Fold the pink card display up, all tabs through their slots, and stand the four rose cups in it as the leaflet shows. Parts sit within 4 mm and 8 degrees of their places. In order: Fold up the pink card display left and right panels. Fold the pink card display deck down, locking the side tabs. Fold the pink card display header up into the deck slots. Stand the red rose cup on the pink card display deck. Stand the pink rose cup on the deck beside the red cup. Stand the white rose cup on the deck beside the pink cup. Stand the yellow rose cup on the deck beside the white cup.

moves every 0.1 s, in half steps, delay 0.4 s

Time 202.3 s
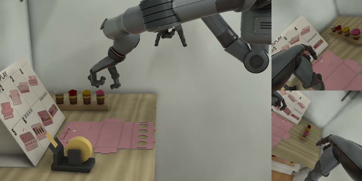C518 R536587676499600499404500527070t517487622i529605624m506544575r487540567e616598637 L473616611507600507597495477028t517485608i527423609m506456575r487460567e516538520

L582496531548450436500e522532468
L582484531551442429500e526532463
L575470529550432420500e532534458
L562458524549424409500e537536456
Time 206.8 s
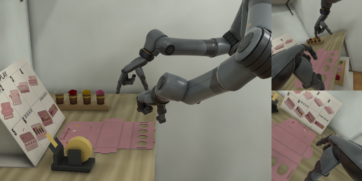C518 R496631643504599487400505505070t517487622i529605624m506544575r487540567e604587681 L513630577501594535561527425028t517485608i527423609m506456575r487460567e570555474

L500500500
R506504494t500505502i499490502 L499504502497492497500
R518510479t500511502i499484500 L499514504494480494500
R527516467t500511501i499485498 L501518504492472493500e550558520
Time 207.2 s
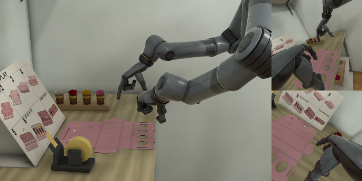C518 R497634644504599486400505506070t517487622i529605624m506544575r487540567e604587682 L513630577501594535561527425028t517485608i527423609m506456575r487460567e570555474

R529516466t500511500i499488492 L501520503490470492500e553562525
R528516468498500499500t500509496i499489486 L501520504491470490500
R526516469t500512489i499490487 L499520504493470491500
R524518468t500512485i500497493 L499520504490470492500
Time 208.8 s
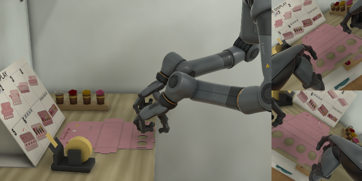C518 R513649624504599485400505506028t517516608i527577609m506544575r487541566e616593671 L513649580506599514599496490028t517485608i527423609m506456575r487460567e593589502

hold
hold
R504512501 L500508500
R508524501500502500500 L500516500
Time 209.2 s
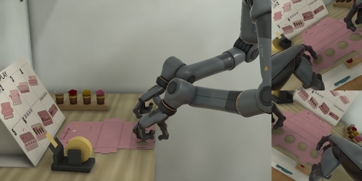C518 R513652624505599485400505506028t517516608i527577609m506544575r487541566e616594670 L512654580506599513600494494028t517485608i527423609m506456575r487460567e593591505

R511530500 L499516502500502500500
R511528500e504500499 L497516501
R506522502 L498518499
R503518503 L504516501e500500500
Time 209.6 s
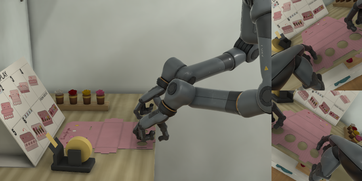C518 R514654624505599485400505506028t517516608i527577609m506544575r487541566e617594670 L512656580507599513600494494028t517485608i527423609m506456575r487460567e593591506

R512510508500494500500 L523510508500494500500e515502505
R526506518500488500500 L546508514500488500500i500499501
R534504525501484498500 L560508521501484498500
R535504527501482498500 L565508527499482497500
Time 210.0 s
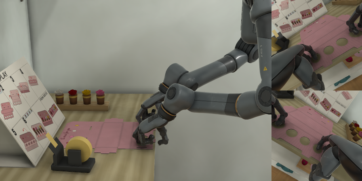C518 R515659624504599485400505506028t517516608i527577609m506544575r487541566e618594669 L512659580506599513600495494028t517485608i527424608m506456575r487460567e593591506

R530504528501482498500 L562508528499482497500
R525504526501482498500 L555506526499482497500
R520504520501482498500i500499501 L545502522498482499500
R517504517499486497500 L536500519500486500500
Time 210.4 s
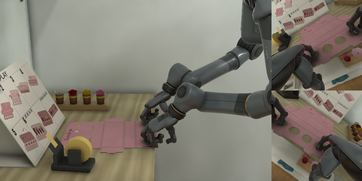C518 R521659628505599486400505495028t517516608i527578609m506544575r487541566e621591677 L523659585504599514600495505028t517485608i527423608m506456575r487460567e602592511

R511504510499492497500 L521500512500492500500
hold
R502504501
hold
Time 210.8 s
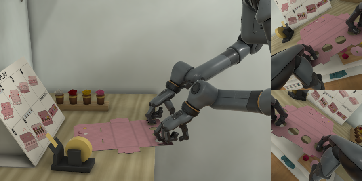C518 R526659633507599487402505483028t517516608i527577609m506544575r487541566e623587684 L533660590503599514598495517028t517485608i527423609m506456575r487460567e611592517

hold
hold
R500488500i500501500 L496482499e494498492
R491472501503500499500 L490468492
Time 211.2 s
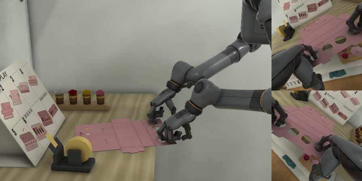C518 R526659633507599487402505482027t517516608i527576609m506544575r487541566e623586685 L534660590503599514598495519028t517485608i527423609m506456575r487460567e612592518

R464474513504500501500 L473474474496502499500
R441488528506500502500 L455490454494502498500
R425496537508500501500 L440498441492500499500
R418498541510500501500 L436500435490500499500
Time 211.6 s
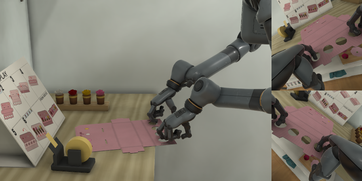C518 R525656633508599487402505482028t517516608i527577609m506544575r487541566e622585686 L533657589502599514598495519028t517485608i527423609m506456575r487460567e611592517

R414498544509500503500 L436500430490502499500e463498472
R416498545509500503500 L435498432491502501500e459498471
R417498543509500503500 L437500433489500500500e461496473
R423502538508500503500 L442502437489500500500
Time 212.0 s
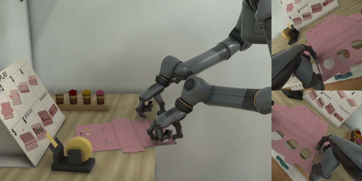C518 R510655641507600493402505482028t517516608i527577609m506544575r487541566e610585686 L521655577504600508598495518028t517485608i527423609m506456575r487460567e606592513

R453514524505500504500 L463514461
R484524509 L488526485
R502524501 L503522499
R504516499 L504516501
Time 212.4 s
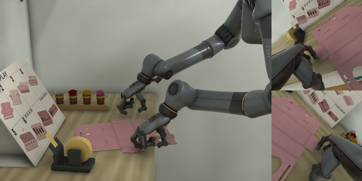C518 R492655650505600499402505482028t517516608i527577609m506544575r487541566e595582685 L507655562504600501598496518028t517485608i527423609m506456575r487460567e597591507

R503510499500500500500
L504512501
hold
hold
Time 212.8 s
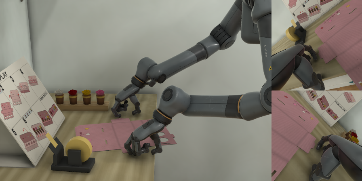C518 R490659652503600500402503482028t517516608i527577609m506544575r487541566e593583682 L505659560503600500598497518028t517485608i527423608m506456575r487460567e596591507

R503506492 L503508510i500499502
R501506485i500501502 L501506515i500499503
R502504484 L500506519
R503504484 L500506517
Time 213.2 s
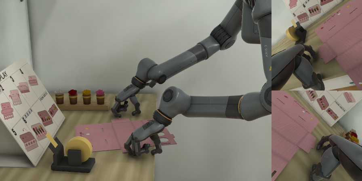C518 R489659652503600500402503482027t517516608i527576608m506544575r487541566e593583682 L505659560502600501598498518028t517485608i527423608m506456575r487460567e596591507

R504502489 L500504511
R503496491i500502502 L501498509i500497503
R503492491i500502501 L501494509i500496502
R501488490 L500490511
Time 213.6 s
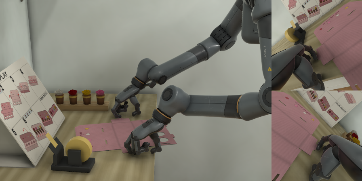C518 R490659649503600500402503483027t517516608i527576609m506544575r487541566e593584681 L505659563502600500598498518027t517485608i527425608m506456575r487460567e595592509

R502486488e499494508 L500486511
R503484486i500502500e499494510 L500482513
R503482484 L499480515
R504482482i500502500 L498478518i500499500
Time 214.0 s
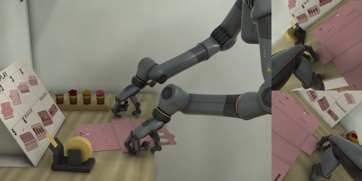C518 R490658649504600501401504483028t517516608i527577610m506544575r487541566e594584682 L505658563504600500598497519029t517485608i527423610m506456575r487460567e595592509

R504480478 L496478522
R504482476 L498480525i500499500
R506486472 L496482528i500499500
R506488470497498497500 L495486532503502499500i500499500
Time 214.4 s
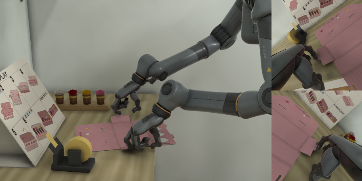C518 R490653648503600501401503483028t517516608i527577609m506544575r487541566e594583683 L505654564503600500598497519029t517485608i527422610m506456575r487460567e595593510

R507492469492498497500 L496492535507502498500
R507498469491500497500 L496498535511502500500e491502507
R507504469491500497500 L497504537511502500500
R506504466489500496500 L496506535511502500500
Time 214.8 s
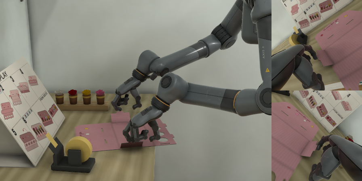C518 R491649643503600500402503483027t517516608i527577608m506544575r487541566e594583683 L504649568502600501598497519028t517485608i527423608m506456575r487460567e594593512

R508506467488500498500 L496508535513500500500
R506510470488500498500i500499500 L495512532512500502500
R506516472488500498500 L496518528512500502500i500501500
R505522474488500498500 L495522526512500502500
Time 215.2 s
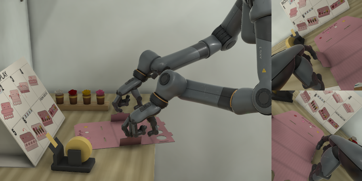C518 R492649636505600492402504483029t517516608i527579610m506544575r487541566e594584682 L503649576502600509598496518029t517485608i527422609m506456575r487460567e592594514

R504528478490500499500 L495526521510500501500
R504530482494500498500 L498528518506500502500
R504526489 L500526513504500501500
R502522494 L500522506
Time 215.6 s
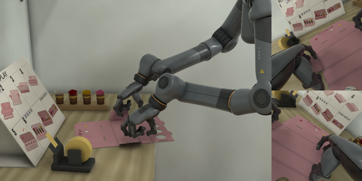C518 R493652629507598483402504482028t517516608i527578610m506544575r487541566e594585679 L502652583501598518598496518029t517485608i527422609m506456575r487460567e592595517

R501512496 L499512502
R501504498
hold
hold
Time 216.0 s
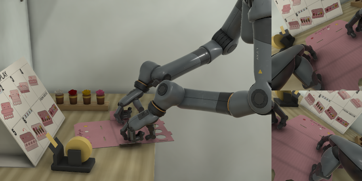C518 R494658626508598480402504482028t517516608i527578610m506544575r487541566e594587676 L501658586500598521598496517029t517485608i527423609m506456575r487460567e592596520

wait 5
R499496502 L501498498
R499482504 L501484496
R497468508 L501468492
R497462516506500502500 L504462482494500500500
R497464527512500502500 L505464474486500497500e496496482
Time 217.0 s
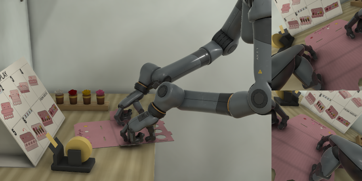C518 R494658626508598480402504482028t517516608i527578610m506544575r487541566e594587676 L501658586500598521598496517028t517485608i527423609m506456575r487460567e592596520

R494472534514500503500 L505472468484500497500
R491478537514500503500 L507478462484500497500
R492480540514500503500 L507482462486500497500
R494478536514498503500 L506480466486502497500
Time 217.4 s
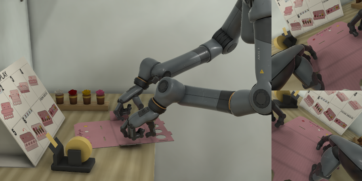C518 R493652629507598483402504482028t517516608i527578610m506544575r487541566e595585679 L502652583500598518598497518028t517485608i527423609m506456575r487460567e592595517

R496478522510498501500 L504478478
R499476508 L501476490496500499500
R499486502 L501486496
hold
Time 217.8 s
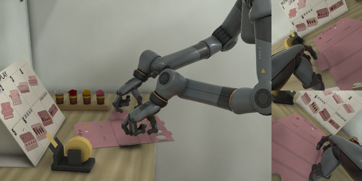C518 R492647638504600494402503483028t517516608i527578610m506544575r487541566e595583683 L503647574502600507598496518028t517485608i527423609m506456575r487460567e593594513

R500500500 L500500500
hold
R501500496496500499500
R502500482486502493500e491494501 L497498501498500499500
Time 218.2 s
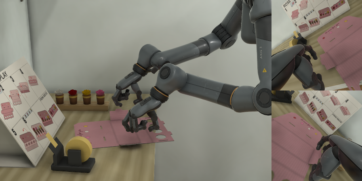C518 R491643640504600497402503482028t517516608i527578610m506544575r487541566e595582684 L504643572503600504598496518028t517485608i527423609m506456575r487460567e593594512

R502502465474502489500 L497498501494500500500
R505518451470502489500 L499500491
R507536445470502494500 L503504480498500499500
R509546450476502496500 L504518476
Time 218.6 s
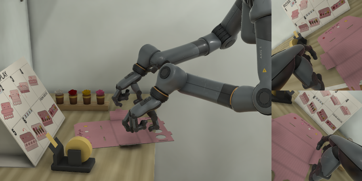C518 R492643638506599492402505483028t517516608i527578610m506544575r487541566e594582684 L503643572503600503598496518028t517485608i527423609m506456575r487460567e592594513

R508550460482502496500 L504538478
R506552477490500499500 L501566490e501500498
R503550492 L500580500e494504506
R499538502 L501552503
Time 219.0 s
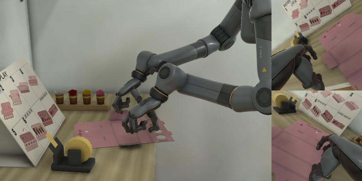C518 R493649627512595472402507483028t517516608i527578610m506544575r487541566e593584680 L504644569504600500598496518028t517485608i527423609m506456575r487460567e593593511

R499522502 L501516503
R503516503i500501501
R503516503i500502501
hold
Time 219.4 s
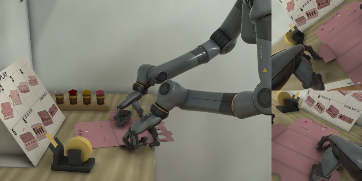C518 R493659623512594467402507482027t517516608i527576608m506544575r487541566e592586675 L504658567504600500598496518028t517485608i527423609m506456575r487460567e593593512

Ri500502502
hold
hold
Rt499499501 L496502499
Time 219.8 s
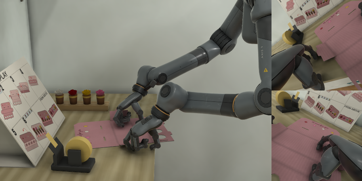C518 R493659623512594467402506482027t518516607i527576608m506544575r487541566e591586675 L504658567504600501598496518028t517485608i527423609m506456575r487460567e593593512

Ri500503503 L494502500
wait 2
Ri500504503
hold
Rt499499501i500505503 L497500508
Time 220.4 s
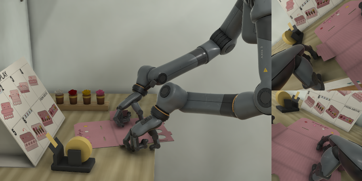C518 R493659623512594467402506482027t518516608i527576608m506544575r487541566e591586675 L504658567504600501598496518028t517485608i527423609m506456575r487460567e593593512

L495500520
L492494523
Ri501506503 L494482517
L495476515
L494476517
Ri501507503 L495480521
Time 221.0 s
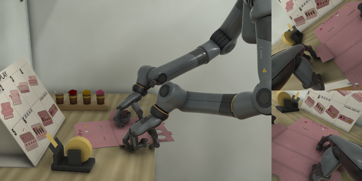C518 R493659623511594467402506482027t518516608i527575608m506544575r487541566e591586675 L503658570504600500598496518029t517485608i527423609m506456575r487460567e592594514

L494484523504500499500
L493488525506500500500i500501499
Ri501508504 L491492525508500501500
L491494526510500501500
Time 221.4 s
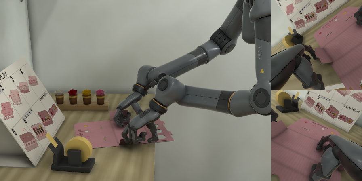C518 R493659623511594467402506482027t518516608i527576608m506544575r487541566e591586675 L503653573503600501598496518029t517485608i527423609m506456575r487460567e591595516

Rt498499501 L493496527509498503500
Ri501508504 L493502527509498503500
Ri501509504 L492506529510500501500
Rt498498501 L492510529510500501500e491502507
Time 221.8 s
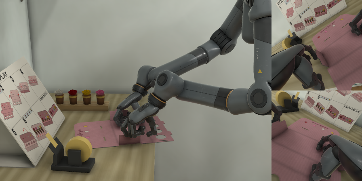C518 R493659623511594467402506482027t518516608i527576608m506544575r487541566e591586675 L502650579503600506598496518028t517485608i527423608m506456575r487460567e590596518

L491516531510500501500i500499501
L492524529510500501500
L493528525510500501500
Ri501510503 L494530517
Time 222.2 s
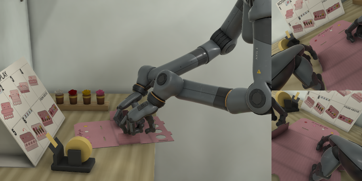C518 R493659623511594467402505482027t517516608i527576609m506544575r487541566e592586675 L501650585501599513598497518028t517485608i527424608m506456575r487460567e589596521

L496528511
L496520505
L497510501
Rt499497500
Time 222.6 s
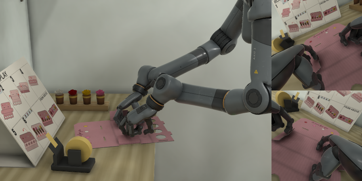C518 R493659623511594467402505482027t517516608i527576609m506544575r487541566e592586675 L500655591500598520598496518028t517485608i527423609m506456575r487460567e588597524

Ri501510503
hold
hold
hold
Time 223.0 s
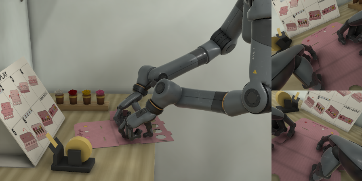C518 R493659623511594467402505482028t517516608i527577609m506544575r487541566e592586675 L499657592499598521598497518028t517485608i527423608m506456575r487460567e588597524

Li500499502
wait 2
L499500497i500498502
L499484496
L498470487497500497500
Ri501508504 L500464477491500497500i500500499
L503468469486502497500i500501499
L505476463484502497500i500501499
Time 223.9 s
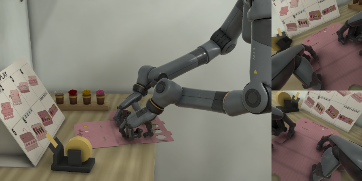C518 R493659623511594467402505482028t517515608i527578609m506544575r487541566e592586675 L500656592499598521598497518029t517485608i527422610m506456575r487460567e588597524

Rt500498500 L503482461484500497500
L503484463484500497500e496494482
L502482471489500496500
L499478485
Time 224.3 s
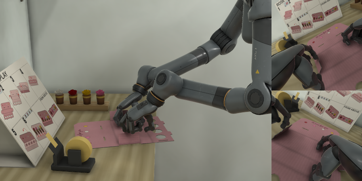C518 R493659623511594467402505482029t517515608i527577609m506544575r487541566e592586675 L501649585501599512598497518029t517485608i527423609m506456575r487460567e589596520

L498482495498500499500
Ri501508503
Rt500499499
hold
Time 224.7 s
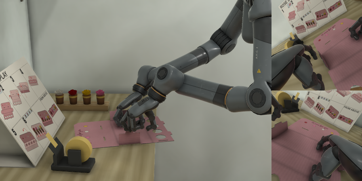C518 R493659623511594467402505482029t517515608i527577609m506544575r487541566e592586675 L502644578503600504598496518029t517485608i527423609m506456575r487460567e589595517

Rt500500499
hold
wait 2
Rt500501500 L495502502
Rt500501500
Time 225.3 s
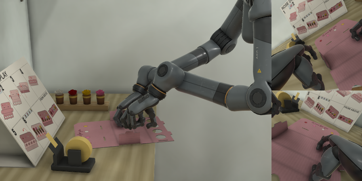C518 R493659623511594467402505482029t517515608i527577609m506544575r487541566e592586675 L502643578503600504598497518029t517485608i527423609m506456575r487460567e589595517

Rt500500501
Rt500499500
R503510503504500495500 L496502501501504498500
R503470510513500498500 L485504512506524496500
R498428516524500504500 L475502523511544493500
R492416535529500508500i500497499 L474500527514552490500
R489436560527500507500i499493497 L475500527514554490500
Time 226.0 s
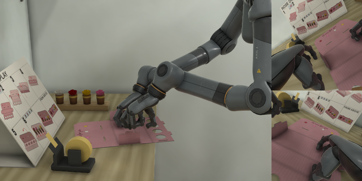C518 R493659623511594467402505482028t517516608i527578609m506544575r487541566e592586675 L502643579503600504598496518029t517485608i527423609m506456575r487460567e589595517

R485464584523498506500 L473500529513556492500
R482490598522498504500i500496498 L470500530516556491500
R482512591518500502500 L470500530516554491500
R487524574514500503500 L473502529514554490500
